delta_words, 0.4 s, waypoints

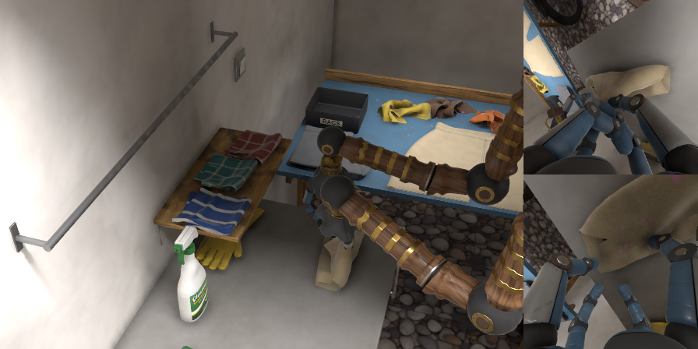R 188 1251 1507, 3 99 10, -100 3 -1, 58, tips 0 -42 179, 97 0 179, 0 35 179, -35 0 179. L 211 1161 1318, 17 86 48, 15 46 -87, 0, tips 0 6 175, -25 0 113, 0 -13 179, 16 0 150. Base. Camera 2206, -1 59 81, 100 1 0

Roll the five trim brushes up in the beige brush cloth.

R left 3 down 4 away 8 tipaway 0 close 1t500500500i500500500m500500500r501500500 L right 0t500497498i499500501m500509495r503500497
